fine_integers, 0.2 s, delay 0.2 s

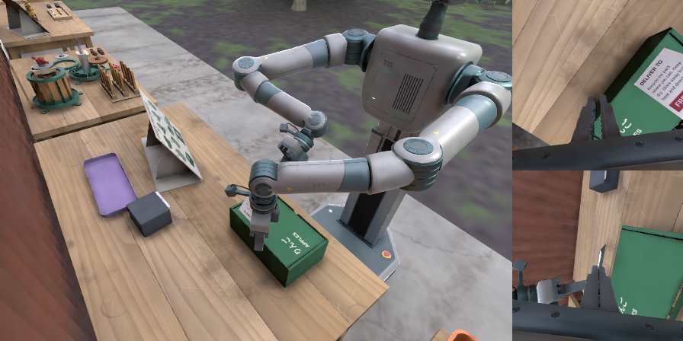R 652 -58 229, 81 7 -59, -59 1 -81, 0. L 765 46 150, 0 1 -100, -72 -69 0, 10. Base. Camera 1115 405 868, -50 -56 -66, -77 63 5
65203,-5821,22859,-16601,16143,-7777,28,76459,4589,15013,-28865,12263,40,1037,0,0,0

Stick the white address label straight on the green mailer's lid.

61859,-1939,20686,-16575,16204,-7797,0,76456,4659,15016,-28851,12259,41,1037,6,0,0
